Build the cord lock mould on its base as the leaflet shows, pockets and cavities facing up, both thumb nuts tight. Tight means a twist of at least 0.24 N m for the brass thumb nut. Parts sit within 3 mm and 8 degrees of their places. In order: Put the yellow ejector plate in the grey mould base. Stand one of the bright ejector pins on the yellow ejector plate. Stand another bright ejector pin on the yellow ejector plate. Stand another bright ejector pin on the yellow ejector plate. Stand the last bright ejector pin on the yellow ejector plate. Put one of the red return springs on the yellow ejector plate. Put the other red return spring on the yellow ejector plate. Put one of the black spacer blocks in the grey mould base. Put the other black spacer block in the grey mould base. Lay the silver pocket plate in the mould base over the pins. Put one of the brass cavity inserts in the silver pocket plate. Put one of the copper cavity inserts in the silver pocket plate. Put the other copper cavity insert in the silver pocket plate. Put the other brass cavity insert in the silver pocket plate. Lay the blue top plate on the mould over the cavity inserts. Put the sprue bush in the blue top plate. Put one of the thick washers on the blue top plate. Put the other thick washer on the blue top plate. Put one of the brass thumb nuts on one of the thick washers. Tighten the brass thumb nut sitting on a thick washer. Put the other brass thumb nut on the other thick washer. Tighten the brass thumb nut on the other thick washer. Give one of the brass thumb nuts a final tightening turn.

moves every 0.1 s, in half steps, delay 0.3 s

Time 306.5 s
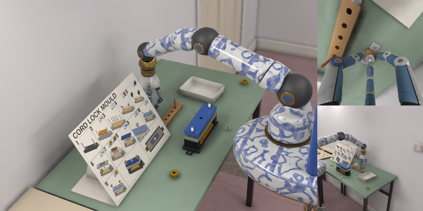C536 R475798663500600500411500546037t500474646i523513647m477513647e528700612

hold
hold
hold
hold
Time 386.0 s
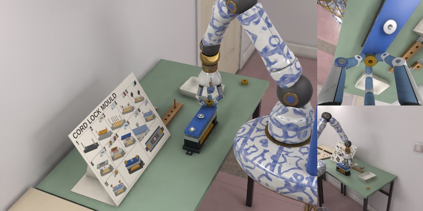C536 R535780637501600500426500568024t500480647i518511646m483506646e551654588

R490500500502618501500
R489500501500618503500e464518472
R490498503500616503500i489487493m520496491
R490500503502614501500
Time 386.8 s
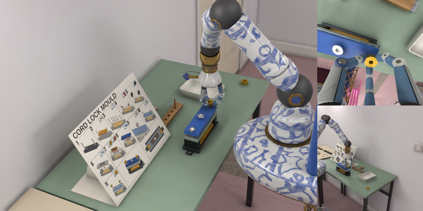C536 R534780636500600500572500570024t500482646i518513646m483508646e539660578

R495500506502616501500e467534474
R496500505500614500500e469534478
R499500504500616500500i485484491m517491491
R499500504500610500500
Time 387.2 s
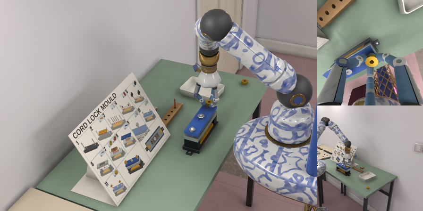C536 R534780636500600499599500490024t500483646i521513647m484510646e532666572

R499500504500570500500i483487491
R500500503500526500500
Ri481488491m514491492
hold
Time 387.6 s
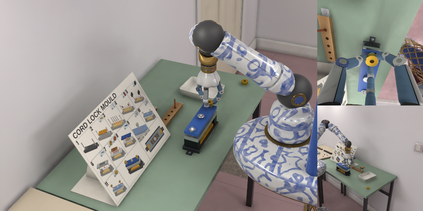C536 R533780636500600500560500420024t500483646i523511647m486511646e525674568

Rt500511495i486491493m510493494
Rt500504498i495496498m504498498
Rt500499500i501500500m500501500
Rt500499500i501500500m499501500
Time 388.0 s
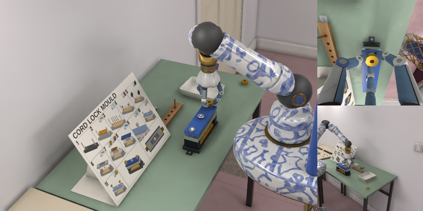C536 R533780636500600500558500419024t500483646i523511647m486510646e525674568

Rt500498500i502500500m499501500
Rt500498500i502500500m499501500
Rt500493500i505502500m494503500
Rt500490500i506505500m489505500
Rt500491500i503504500m490504500
Ri499502499m494502500
Rm498500500
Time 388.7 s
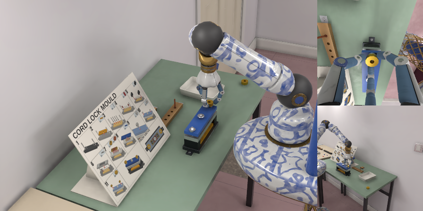C536 R533780636500600500559500419032t500478646i526513647m483513646e525674568

Ri498499500
hold
hold
R500488500
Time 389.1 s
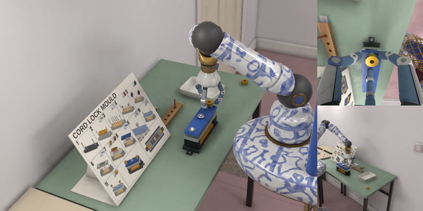C536 R533780636500600500559500419046t500469646i527516647m474516646e525674568

R502474501500498500500
R507460508500486500500
R512452520500472500500
R527460544500454500500e520478533
R542478563500440500500
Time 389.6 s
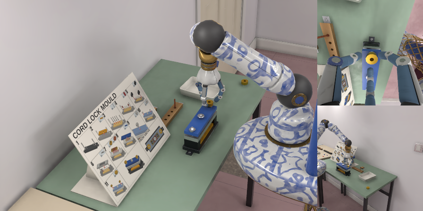C536 R534777637500600500560500420046t500469646i527515647m474516646e526672567

R549496577500434500500
R551508581500432500500
R551514581503432500500
R554518581503432500500
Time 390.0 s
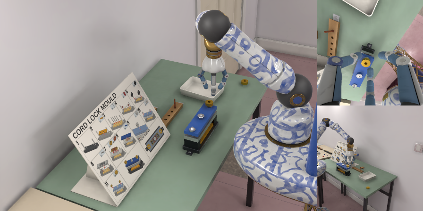C536 R542770649500600499588500453046t500469646i527515647m473516646e532667579

R554520581500434500500
R554522581500434500500e528524584
R551524581502432501500
R551524578503432500500
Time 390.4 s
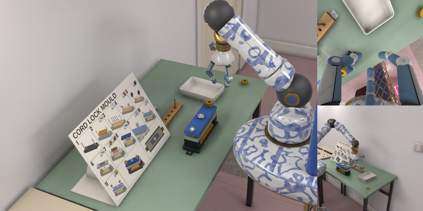C536 R553774666500600499600500501046t500469646i527515647m473516646e538669598

R554526581503434500500
R551526581502434501500
R549528580502434501500
R552530579502434501500
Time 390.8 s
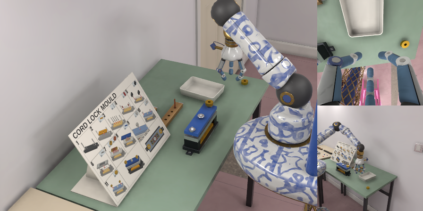C536 R563779682501600499590500544046t500469646i527515647m473516646e543674611

R550534575502436501500
R547536570503436500500
R537536557503444500500
R525536543503456500500
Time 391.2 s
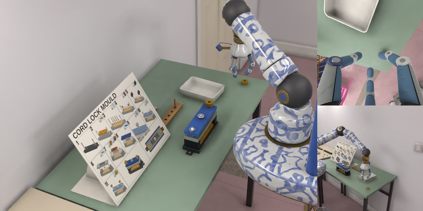C536 R574785699500600499559501581046t500469646i527515647m473516646e555682628

R514530524502470501500
R505520509502482501500e503520510
R502510501e496508502
hold
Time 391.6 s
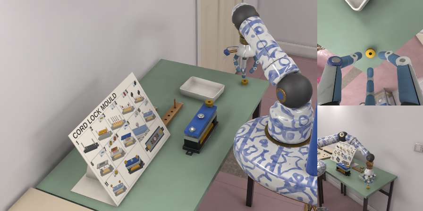C536 R581794710500600499523501597046t500469646i527515647m473516646e566694639

R500500500500500500500
hold
hold
hold
R500506497
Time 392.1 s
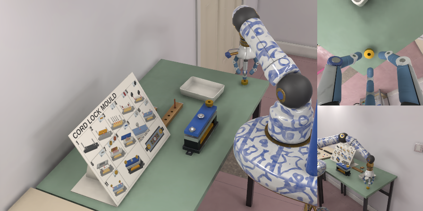C536 R582795710500600500519500598046t500469646i527515647m473516646e565695639

R497514495
R497526495
R498532496
R500532497
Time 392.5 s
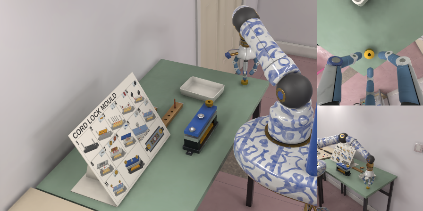C536 R581796710500600500519500598046t500469646i527515647m473516646e565695639

R500528497
R500518500
R500510500
hold
